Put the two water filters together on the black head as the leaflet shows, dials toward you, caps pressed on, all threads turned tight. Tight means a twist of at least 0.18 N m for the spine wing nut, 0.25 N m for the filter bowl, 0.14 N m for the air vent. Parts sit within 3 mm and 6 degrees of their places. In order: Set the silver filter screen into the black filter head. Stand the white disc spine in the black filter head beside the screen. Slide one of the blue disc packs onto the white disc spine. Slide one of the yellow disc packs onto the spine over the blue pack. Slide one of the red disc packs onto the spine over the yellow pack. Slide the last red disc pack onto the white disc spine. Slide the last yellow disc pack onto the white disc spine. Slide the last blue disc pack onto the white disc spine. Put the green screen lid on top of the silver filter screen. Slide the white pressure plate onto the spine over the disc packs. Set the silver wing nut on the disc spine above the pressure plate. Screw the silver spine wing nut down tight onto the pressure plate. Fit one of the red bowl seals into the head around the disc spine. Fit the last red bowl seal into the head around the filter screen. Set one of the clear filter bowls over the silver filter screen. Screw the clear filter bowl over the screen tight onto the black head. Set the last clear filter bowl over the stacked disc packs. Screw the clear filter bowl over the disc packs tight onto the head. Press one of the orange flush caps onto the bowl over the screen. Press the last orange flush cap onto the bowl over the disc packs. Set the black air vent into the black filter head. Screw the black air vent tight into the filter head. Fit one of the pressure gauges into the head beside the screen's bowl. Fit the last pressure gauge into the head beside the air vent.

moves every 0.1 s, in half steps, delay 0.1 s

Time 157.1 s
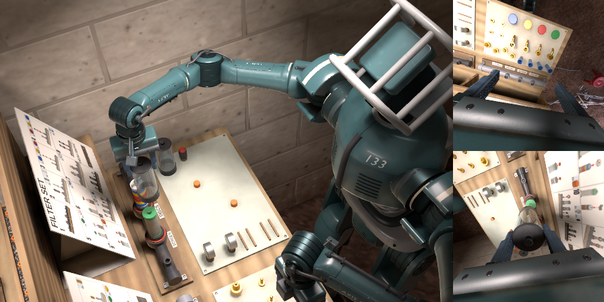C551 R431795468501600499406500465056e475762527 L523784372501600500547500412110e587741335

R495542489500494500500
R500530500
hold
hold
hold
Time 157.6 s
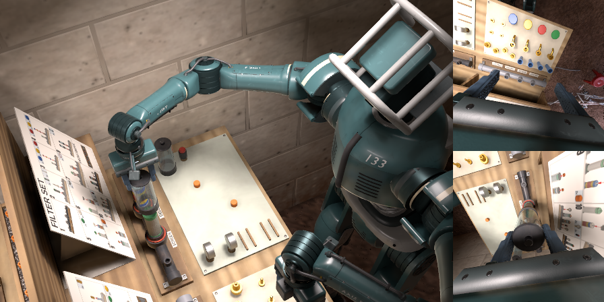C551 R430803465501600499409500458056e474764525 L523784373501600500547500412110e587740335

R501526497
R499554496501500502500
R499580498
R500588500
R501594502
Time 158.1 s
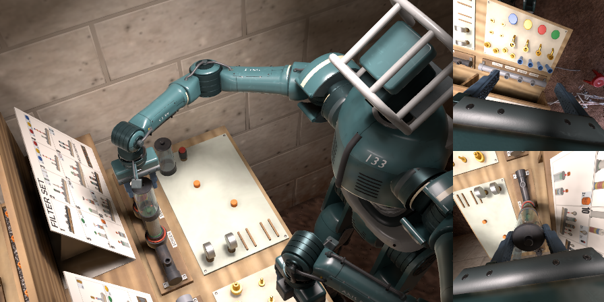C551 R430812464500600499409500459056e475768525 L523784373501600500547500412110e587740335

R500590500
R500574500
R500556500
R500536500
R502524499
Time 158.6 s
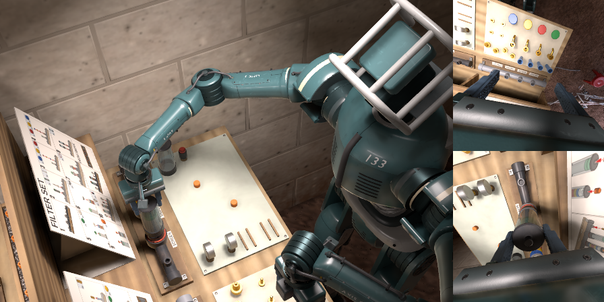C551 R430833464500600499409500459056e476776525 L523784373501600500547500412110e587740335

R499512498
R500504500
hold
hold
R500500500500544500500
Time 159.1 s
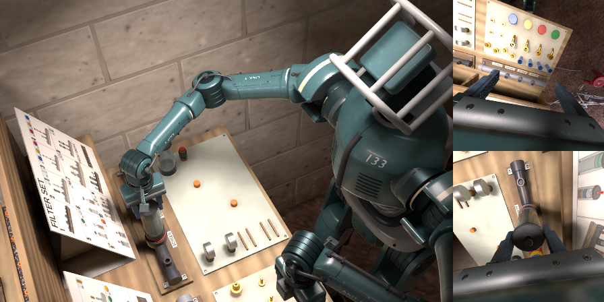C551 R430836464500600499409500459056e476778525 L523784373500600500547500412110e587740335

R500500500500588500500
R500500500499608498500
R500500500499608498500
R500500500499608498500
R500500500499608498500
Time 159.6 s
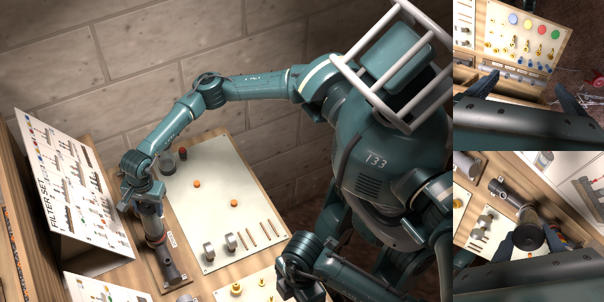C551 R430836464500600499406500535056e476779525 L523784373501600500547500412110e587740335

R498500501497610499500
R498500501497610499500
R498500501497610499500
R498500501499610498500
R498500501497610499500
